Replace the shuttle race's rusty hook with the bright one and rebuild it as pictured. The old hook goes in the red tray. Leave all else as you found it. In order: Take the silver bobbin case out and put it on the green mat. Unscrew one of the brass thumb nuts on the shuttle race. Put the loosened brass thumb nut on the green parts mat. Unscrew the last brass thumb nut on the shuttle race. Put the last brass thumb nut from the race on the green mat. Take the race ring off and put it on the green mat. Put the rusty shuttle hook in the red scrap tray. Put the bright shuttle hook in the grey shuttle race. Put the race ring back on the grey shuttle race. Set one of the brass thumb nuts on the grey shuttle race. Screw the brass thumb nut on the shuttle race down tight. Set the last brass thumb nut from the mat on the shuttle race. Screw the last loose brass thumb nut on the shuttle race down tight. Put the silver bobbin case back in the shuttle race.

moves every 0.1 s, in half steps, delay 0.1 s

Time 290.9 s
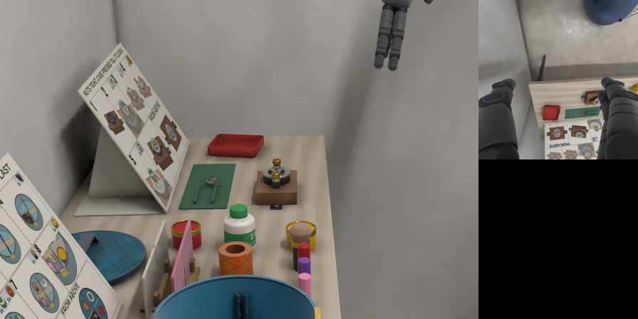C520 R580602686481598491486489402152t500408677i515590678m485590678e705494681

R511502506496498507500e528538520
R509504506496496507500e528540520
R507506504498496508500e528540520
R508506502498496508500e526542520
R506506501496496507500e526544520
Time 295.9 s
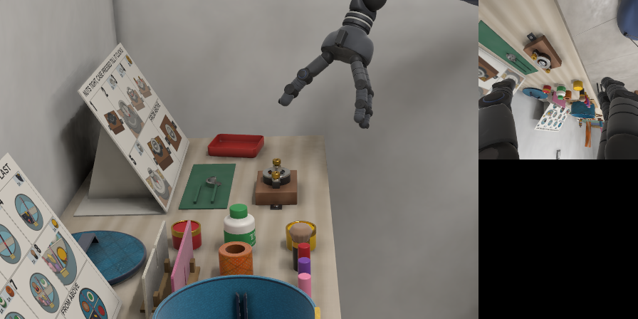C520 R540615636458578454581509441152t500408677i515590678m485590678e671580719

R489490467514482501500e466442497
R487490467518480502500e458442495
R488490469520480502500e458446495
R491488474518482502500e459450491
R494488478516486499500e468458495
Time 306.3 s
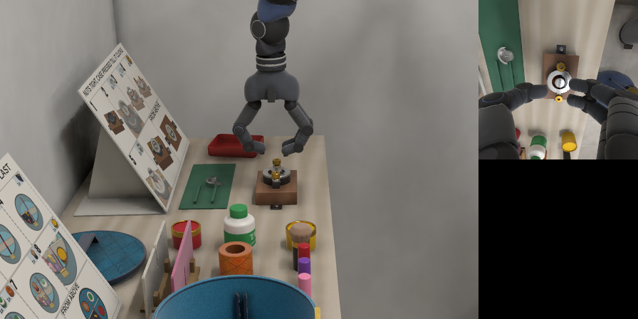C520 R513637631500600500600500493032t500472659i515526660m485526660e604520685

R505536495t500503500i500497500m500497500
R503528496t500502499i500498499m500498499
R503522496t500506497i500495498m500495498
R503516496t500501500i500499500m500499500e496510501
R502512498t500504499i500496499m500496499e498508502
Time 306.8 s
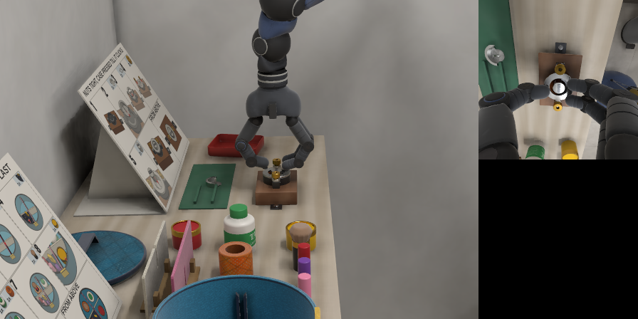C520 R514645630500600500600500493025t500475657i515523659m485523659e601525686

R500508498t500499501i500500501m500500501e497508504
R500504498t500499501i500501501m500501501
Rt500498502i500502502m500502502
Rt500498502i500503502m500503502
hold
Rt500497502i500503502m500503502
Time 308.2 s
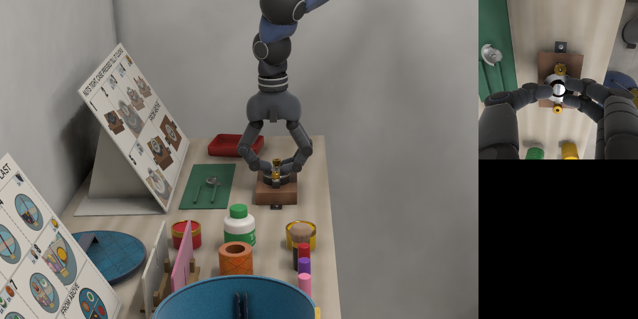C520 R514647630500600500600500493015t500481659i515519660m485518660e601525685

Rt500499500i500500499m500500499
Rt500501498i500499499m500499499
Rt500503497i500498498m500498498
Ri500497499
Rt500505498i500496499m500496499
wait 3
R500498498
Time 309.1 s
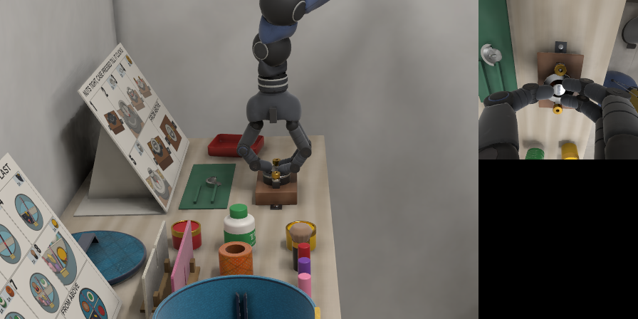C520 R514647630500600500600500493011t500482658i515515660m485515659e601525685

R500496498
R500492498
R500488498
R501484496
R503482496
R502480498
R500476500
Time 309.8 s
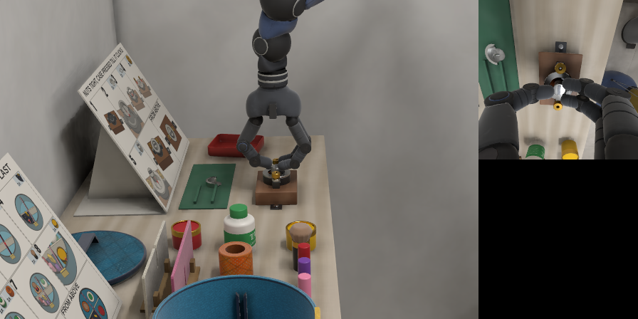C520 R514644630500600500600500493011t500482658i515516660m485515660e602524685

R497472504501500504500
R489468512504500511500t500505498i500495498m500495498
R475470530506500520500e528496514
R460478547509500524500e530506521
R448490561511500527500e524540534
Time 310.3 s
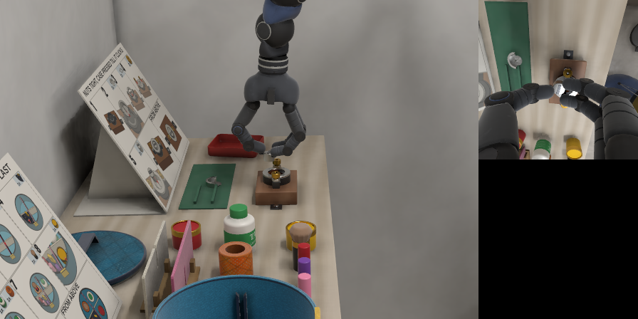C520 R510637635489599503599511493010t500482659i515516660m485513659e606522687

R440498569511500525500e517552536
R438508573509500516500e500538520
R436514570e483524503
R437528566499502494500t500506497m500498499e460522487
R442538563495502485500e440524475
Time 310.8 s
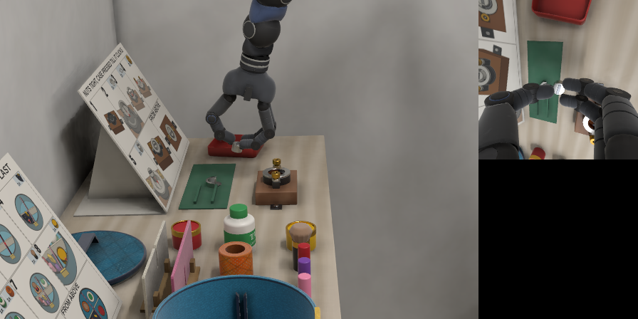C520 R493640654477597509597524494010t500482659i515516660m485513659e608529692

R458548546492500478500
R476548528491500476500
R489536512492500478500
R495520503495500485500t500505497
R500508498497500493500m500499499
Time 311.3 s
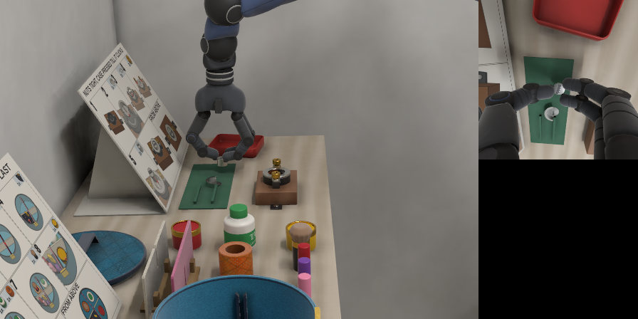C520 R485651663498600501600502493010t500482659i515516660m485513659e592535684

hold
Rm500499500
hold
hold
R500502498
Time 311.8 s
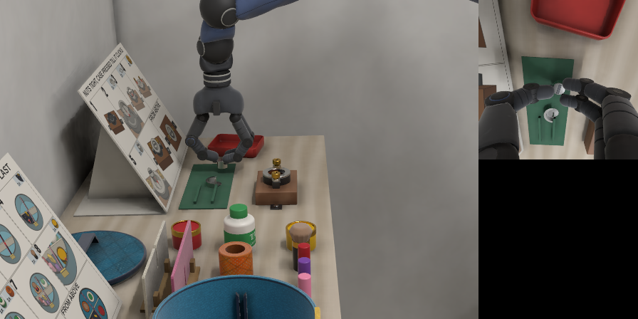C520 R485652663499600500600501493010t500482659i515516660m485514660e589536682

R500508498
R500508498
R502506498
R502502498
R502502498t500503498i500496498
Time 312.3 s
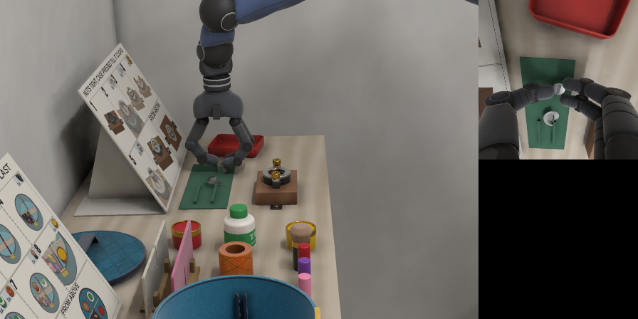C520 R484655663499600500600501493010t500482659i515516660m485514660e589537683

Rt500501500i500498500m500499500
Rt500499500i500501500m500501500
Rt500498500i500502500m500502500
Rt500496500i500504500m500504500
Rt500495500i500505500m500505500
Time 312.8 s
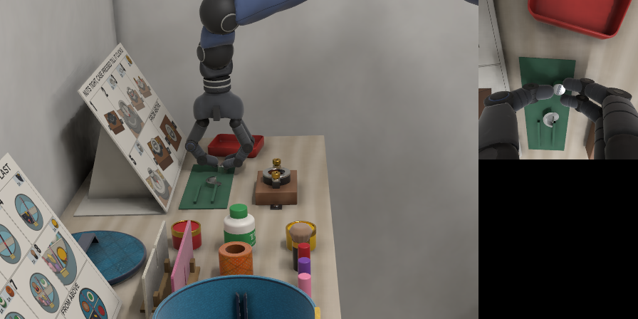C520 R484655663499600500600501493013t500481659i515517660m485515660e589537683

Rt500495500i500506500m500508500
hold
hold
hold
hold
hold
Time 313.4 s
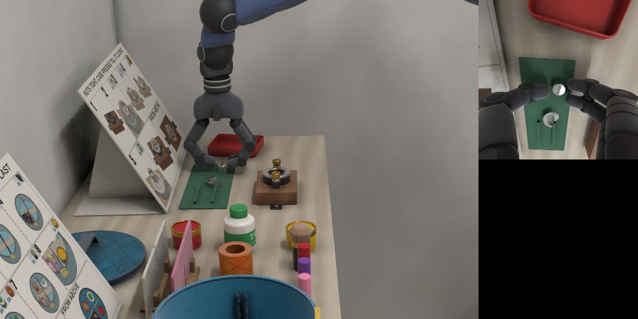C520 R484655663499600500600501493026t500475659i515524660m485523660e589537683

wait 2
R500486498
R501478496500504500500t500502500i500499500
R503474496503528507500t500504499i500498499m500498499
R505474495503554513500t500502500i500497500m500498500
R509470494504570521500t500502499i500498499
R512466490502578527500t500503499i500497499m500498500
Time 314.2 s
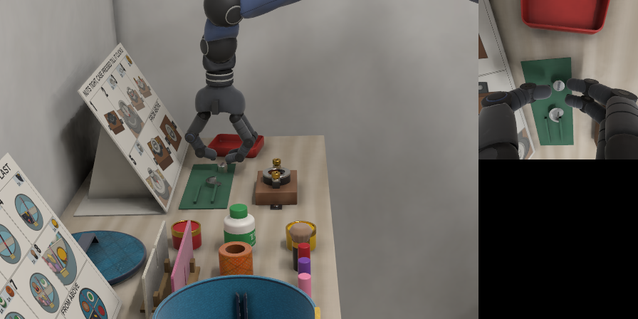C520 R485651663495600502596506472022t500478658i515522660m485522660e593537685

R517464485500580531500t500499500i500499500m500501500
R525464481495578532500t500499501m500499500
R529466478491578531500
R532472474484578525500m500499500e538512524
R535476471479580520500e529508518
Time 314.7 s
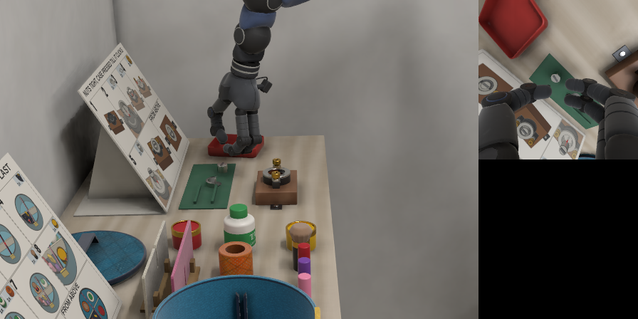C520 R489642659473595512548525416020t500478658i515520660m485521660e608541697

R535480469476580515500e521510515
R537484469472582508500e511510508
R539488469470582506500e507510506
R538490467472580508500e511512508
R540494467475580511500e512512511
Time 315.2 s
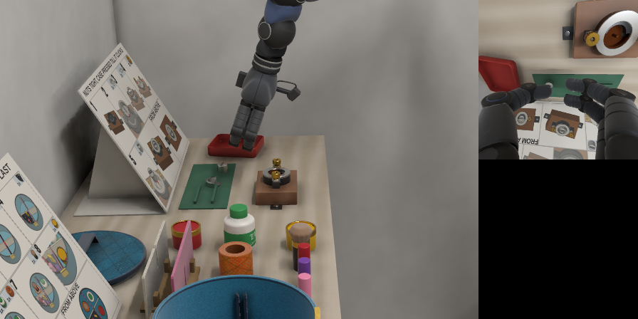C520 R499638652470594513474505404020t500478659i515521660m485521660e613542700

R540494467474580507500e507510508
R540496467471582502500e500508502
R537500469471586494500e492504498
R537502469470588488500e484488488
R532506472471590482500e480464477
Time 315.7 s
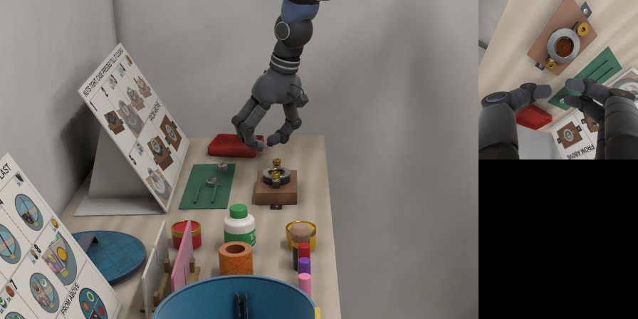C520 R509638644475596511415483451020t500478659i515521660m485521660e614543700

R525510477474592478500e474446466
R518512483480586477500e470458467
R510510492488566481500e473468472
R504506499493544486500e481484482
R502500500495520493500
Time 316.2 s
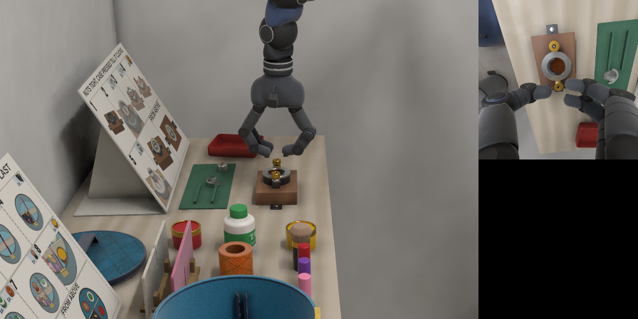C520 R515641639497600501404497528020t500478659i515521660m485521660e608532693

hold
hold
hold
hold
hold
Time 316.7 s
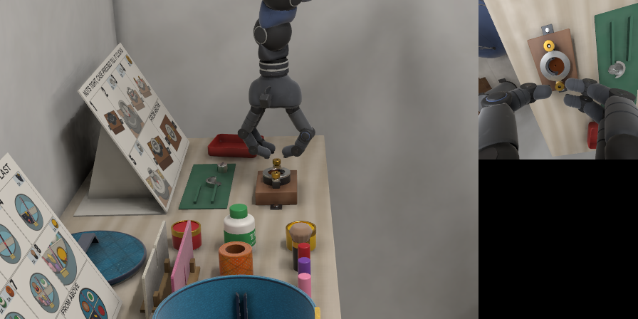C520 R516642639501600499407501536020t500478659i515521660m485521660e607532692

R501506496502512500500
R501514496502522500500
R500518498500518500500
R502518498t500504500i500496500m500496500
R502512498t500503498i500498499m500498499
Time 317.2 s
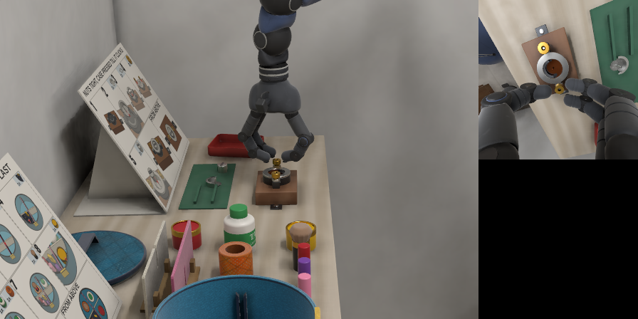C520 R515644639501600500411501546020t500478659i515521660m485521660e606534692

R502504498t500503500i500497500m500498500
R502500498t500502499i500498499m500498499
Rt500505498i500495498m500495498
Rt500503501i500496501m500496501
Rt500503501i500496501m500497501
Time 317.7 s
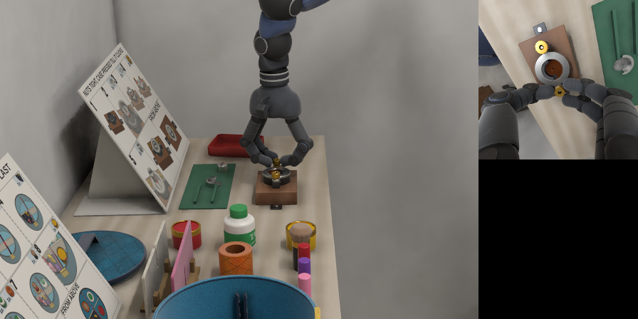C520 R515647639501600500411501546011t500483657i515516659m485516659e606535693

Rt500497501i500497501m500497501
Ri500495500m500496500
Ri500499500m500495500
Rt500505498i500498498m500498498
Rt500510496i500495497m500496497
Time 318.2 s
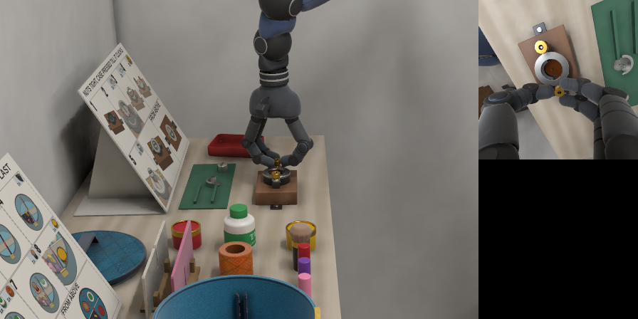C520 R515647639500600500411501546008t500481658i515511660m485512660e606535693

Rt500513494i500492495m500493495
Rt500509495i500493496m500494496
R500496498500494500500t500507497i500494497m500494497e498496498
R500496498500460500500m500494498e499490496
R500494498500424500500t500508496i500493497
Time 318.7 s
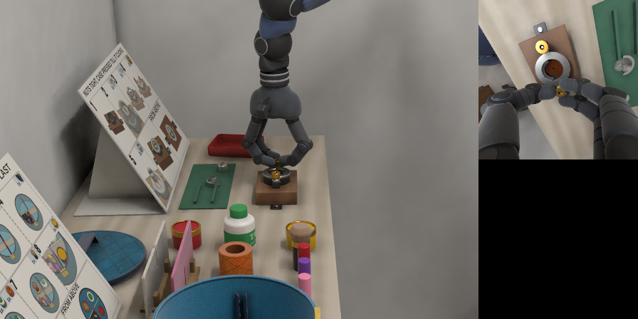C520 R516647639501600499411501545003t500485657i515511659m485511659e606534693

R500496500500406500500t500509495i500493497m500493497e499490496
R500496500500404500500t500510494i500493496m500492495
R500496500500404500500i500494497e499486494
R498496500500404500500
R498494500500404500500m500492496e498484491
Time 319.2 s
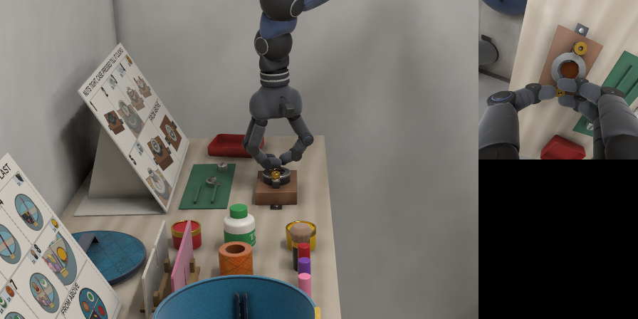C520 R516647639501600500406500466001t500486657i515508658m485511659e606531691

R498496500500404500500
R498496500500404500500e498484491
R498496498500404500500
R496496497500404500500e496484489
R496496497500404500500
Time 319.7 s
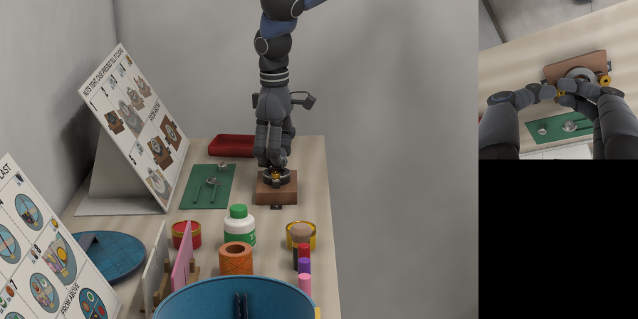C520 R515647640500600500467500405001t500486657i515507658m485511659e606526689

R497494495500404500500e497482487
R499494496500404500500
R499496494500404500500e495482487
R499496494500404500500
R499494494500402500500e495482487
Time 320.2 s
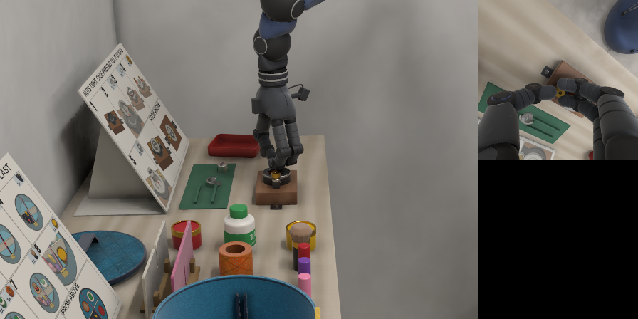C520 R515647640500600500553500415001t500486657i515507658m485511659e606521686

R499496494500400500500
R501496494500400502500t500510494i500496499e497480485
R501494494500400502500
R503494495502400500500
R503496495500398500500e495480483
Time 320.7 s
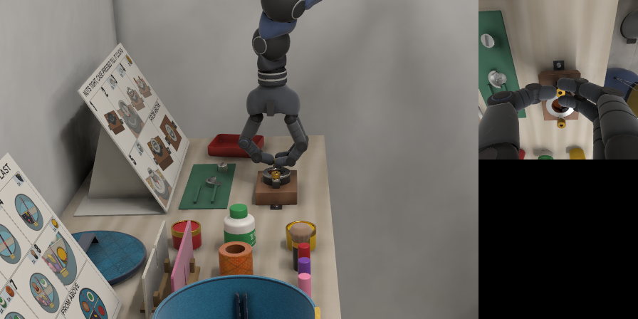C520 R514647639500600500600500492001t500486657i515508659m485511659e605515682

R503496495500400500500
R505496495500402502500
R505496495500404502500e500498500
R505496497500404500500e499504504
R505496497500404500500e499506504
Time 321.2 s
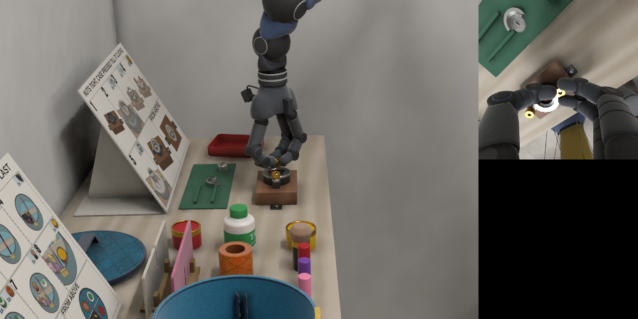C520 R514647639500600500567500575001t500486657i515508659m485511659e605510678

R505496497500404500500e499506504
R504496499500404500500e499506504
R504496499500404500500e499506504
R504496499500404500500e499506504
R504496501498412500500t500507496i500497498m500494497e499508506
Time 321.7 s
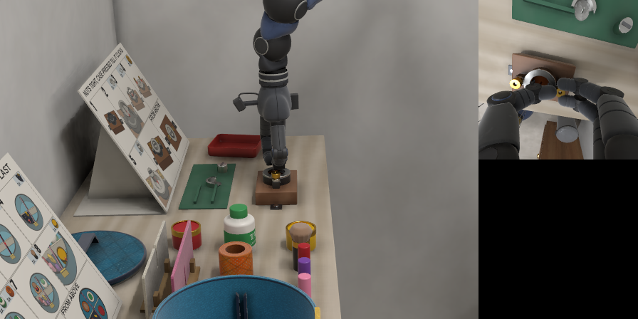C520 R515647638500600500483500599001t500486657i515507659m485511659e605510678

R504496501498450500500t500502499i500499500m500498499e500514510
R502496500500486500500t500499500i500501500m500501500e499524516
R502498500500502500500t500498500i500502500m500502500
R502498498500514500500t500497500i500504500m500503500e499536524
R501498496500546500500t500496500i500506500m500505500e500576547
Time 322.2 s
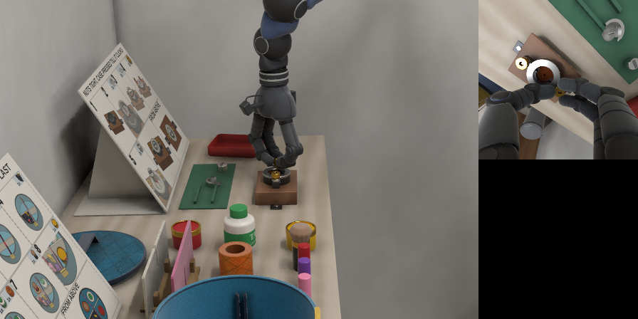C520 R515647638500600499447501585004t500484658i515508659m485512659e605512680

R500498498500580500500t500496500i500510501m500505500e499588551
R500498500500594500500t500499500i500510501m500505500
R498496498502596500500m500503500
R501496496502596500500i500501500m500501500
R501496496500594500500m500499500e496520507
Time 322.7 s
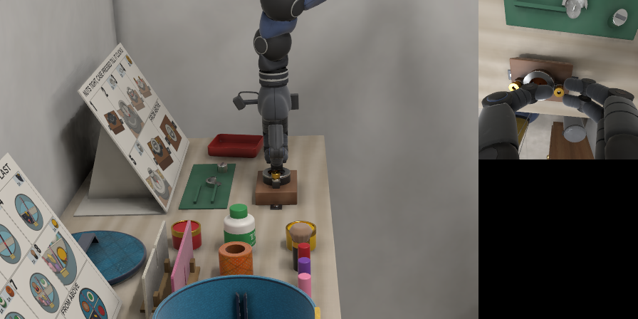C520 R515647639500600499511501599016t500480658i515520660m485519660e606527689

R498498500500594500500i500498500
R500498500500596500500
R500498500500596500500e496520507
R500496498500592500500e496502499
R502496498502590500500
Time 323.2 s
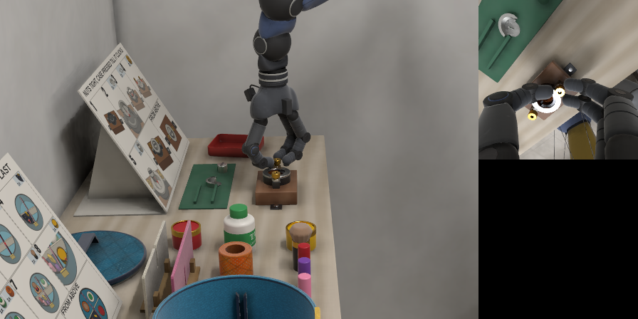C520 R514647639499600499585501553015t500481658i515518660m485518660e606532692

R502496498502592500500e499510504
R502498500500594500500
R500498500500594500500e497516505
R502498500500594500500
R502496498500596500500
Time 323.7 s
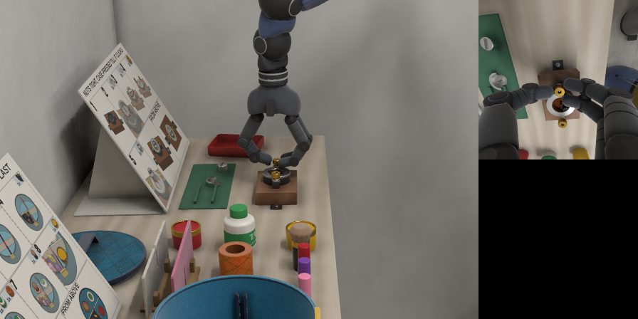C520 R514647639499600500595501470015t500481658i515518660m485518660e606534692

R502496498500596500500e497514504
R502498498500594500500
R502496498500594500500
R504498499500594498500e497518505
R504498499500594498500
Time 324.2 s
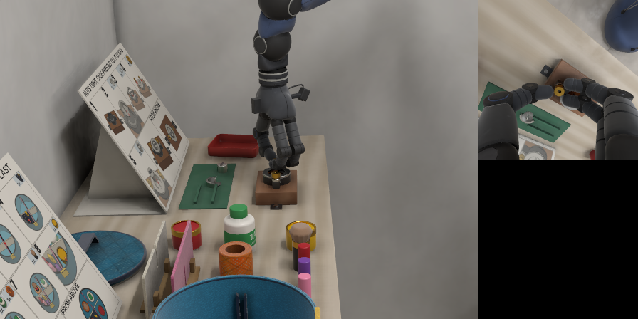C520 R515647639499600500536500407015t500481658i515518660m485518660e606538694

R503496496502596500500
R503496496502596500500e497514504
R503496496500594500500
R503496496500594500500e499514504
R503498496500594500500
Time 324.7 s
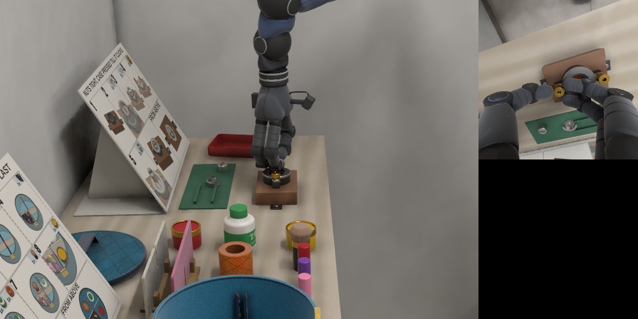C520 R515647639500600500450500413015t500481658i515518660m485518660e605541695

R503498496500594500500e497514504
R503498496500594500500
R503496496502594500500e498502500
R503496496502592500500t500503500i500496500m500496500e501482494
R501496496500592500500t500504500i500495500
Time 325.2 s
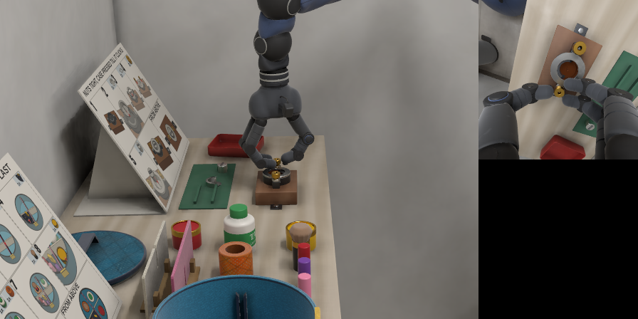C520 R515647639501600500401501484015t500480658i515518660m485518660e605543696

R501496496500592500500i500495500m500496500e498508502
R500498498500566500500t500499500i500495500m500496500
R501496496500528500500i500495500m500496500
R501498496500506500500t500498500i500495500m500495500
Rt500503499i500498499m500499499
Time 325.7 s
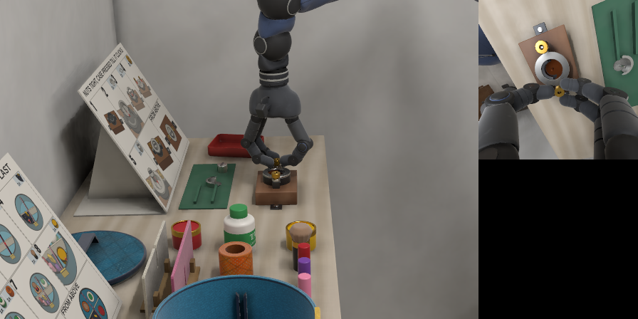C520 R515647639501600500411501546007t500482658i515511660m485513660e605542695

Rt500508497i500496497m500496497
R504496499500472500500t500510495i500494496m500494496
R502496498500432500500t500507496i500495497e500494498
R502496500500410502500t500507497m500493498
R502494500500404502500t500506497m500494498e501490496
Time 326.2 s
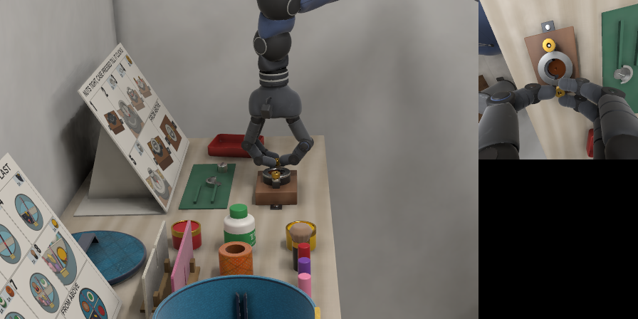C520 R515647639501600500403501525003t500485658i515509659m485511659e605541695

R500496500500404500500
R500496500500404500500e497488493
R500496500500404500500t500506497i500497499m500495498
R500496500500404500500e499490496
R498496500500404500500
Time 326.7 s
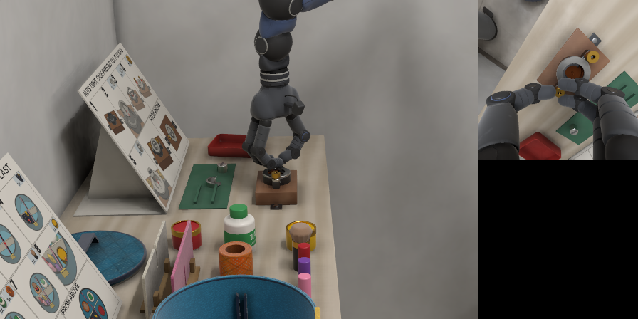C520 R516647639500600500420500440002t500485658i515508659m485511660e606538694

R498496500500404500500e497488493
R498496500500404500500
R498496498500406500500e497488493
R498496498500406500500
R496496497500404500500e496486491
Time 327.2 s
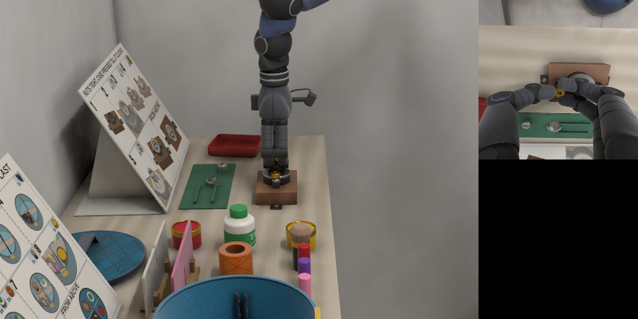C520 R515647640500600500497500400002t500485658i515508659m485511660e606534693

R497496495500404500500
R499496496500404500500
R499496496500404500500e498486491
R499496494500404500500
R499496494500404500500e498484491
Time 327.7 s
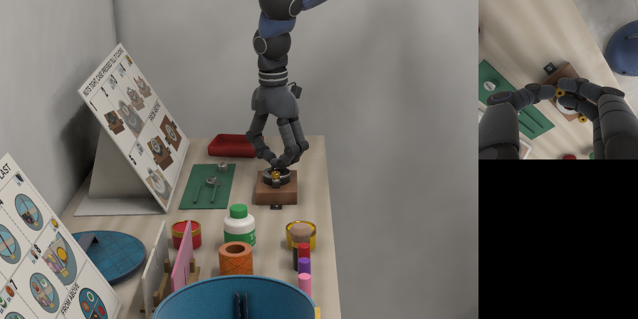C520 R515647640500600500577500436002t500485658i515508659m485511660e606530691

R501496494500404500500
R501496494500406500500
R501496494500406502500e500484492
R501496494500404502500
R503496495500404500500
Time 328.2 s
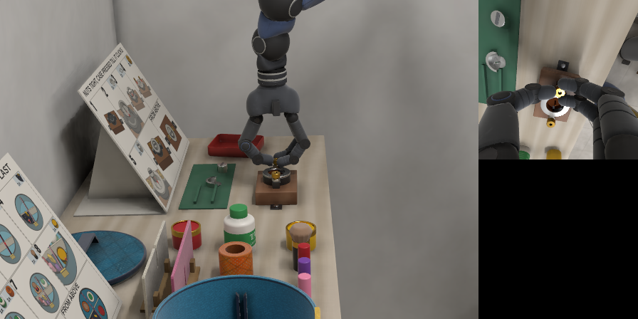C520 R514647639500600499598500519002t500485658i515509659m485511660e606525688

R503496495500404500500e498484489
R503496495500404500500
R505496495500404502500
R505496497500404502500e500484490
R505496497500404500500
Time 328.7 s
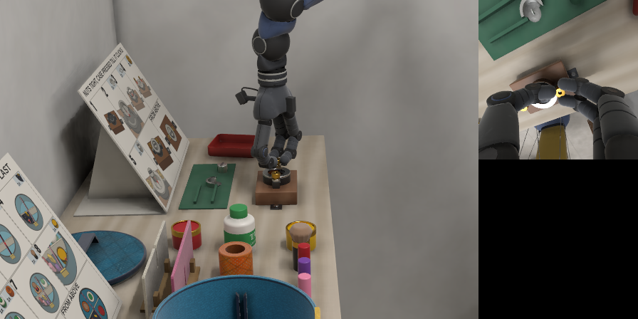C520 R514647639500600499545500589002t500485658i515509659m485511660e606520685

R505496497500402500500
R504496499500400500500e499482487
R504496499500402502500t500504497i500498499m500495497
R504496499500432500500t500502499i500499500m500498499
Rt500499500i500501500m500501500e499508506
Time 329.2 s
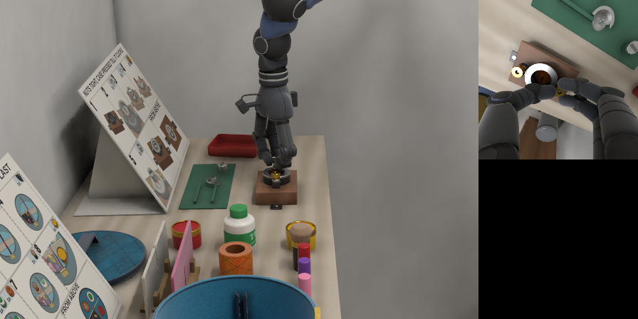C520 R515647638500600500457500590002t500485658i515509659m485511660e606514681

R502498498500498500500t500499500i500502500m500502500
R502498498500506500500t500497500i500503500m500503500
R502498498500534500500t500496500i500504500m500504500
R500498498500572500500t500495500i500508500m500506500
R500498498500594500500t500499500i500508500m500505500
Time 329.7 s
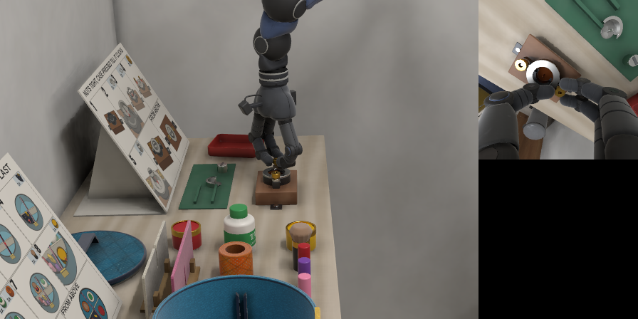C520 R515646638500600500455501589009t500481658i515512660m485514660e605515682

R498496498502600500500m500503500e499526516
R498496498502600500500i500502500
R500498498500600500500m500499500e498524512
R500498498500600500500i500499500
R500496500502598500500
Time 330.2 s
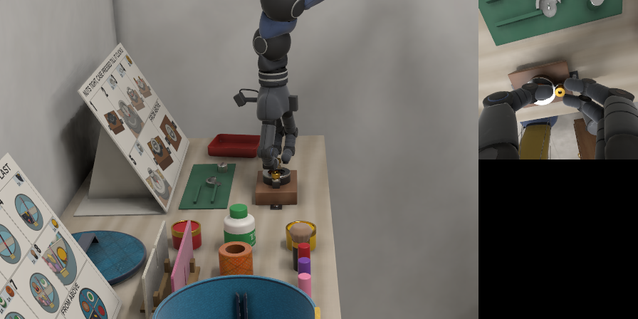C520 R515647639500600499543501590016t500480658i515519660m485519660e606522686

R498496500502598500500e498522512
R500498500500600500500
R500498498500600500500e498522510
R502498498502598500500
R500496498502598500500
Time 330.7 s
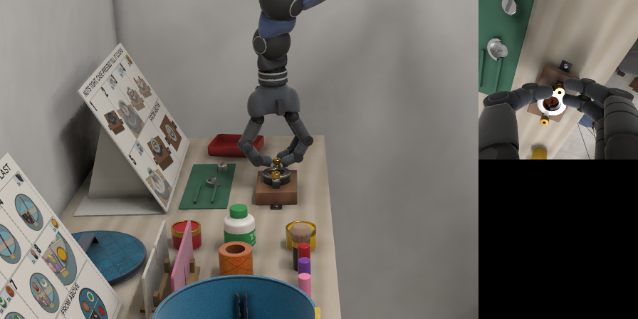C520 R514647639500600499598500519015t500480658i515518660m485518660e606527689

R502496500500598500500e500520510
R502498500500596500500
R502496498500596500500e497516505
R502498498500596500500
R504496499502594500500
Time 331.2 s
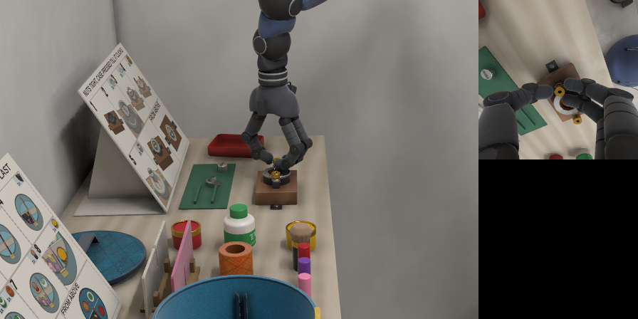C520 R514647639500600500575500434015t500480658i515518660m485518660e606531691

R504498499500594500500e497518505
R502498498500594500500
R502496498500594500500
R503496496500596500500e497518505
R505498497500596500500
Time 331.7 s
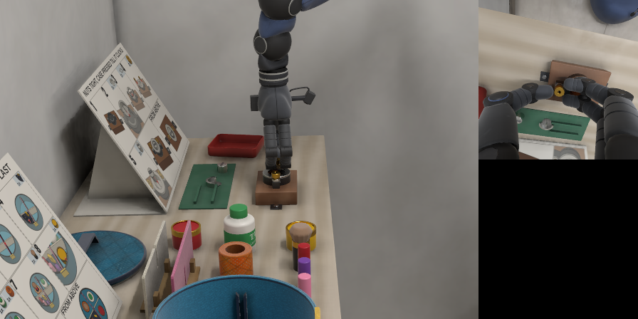C520 R515646640500600500496500400015t500480658i515518660m485518660e606536694

R503496496500594500500e497514504
R505498497500594498500
R503496496500594500500
R503498496500596500500e499516506
R503498496500596500500
